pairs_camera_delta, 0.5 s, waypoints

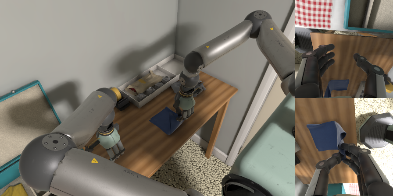R 158 81 996, -2 69 73, 64 57 -52, 0, tips 0 -7 145, 23 2 145, 0 10 149, -23 2 146. L -153 214 870, -3 69 73, -71 -52 47, 49, tips 0 34 145, 23 -33 147, 0 -32 147, -23 -33 147. Base. Camera 886, -3 -72 -69

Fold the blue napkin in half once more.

R: position x=-3 y=-3 z=+2 rotation rx=-0.1 ry=+0.5 rz=+0.2 thumb thumb_x=+0 thumb_y=+5 thumb_z=-2 index index_x=+0 index_y=+0 index_z=+0 middle middle_x=+0 middle_y=-9 middle_z=-3 ring ring_x=+0 ring_y=+0 ring_z=+0 | L: position x=+0 y=+0 z=+0 grip=+1 thumb thumb_x=+0 thumb_y=+1 thumb_z=+0 index index_x=+0 index_y=+0 index_z=+0 middle middle_x=+0 middle_y=+0 middle_z=+0 ring ring_x=+0 ring_y=+0 ring_z=+0 | base forward=+0 left=+0 turn_left=+0.0
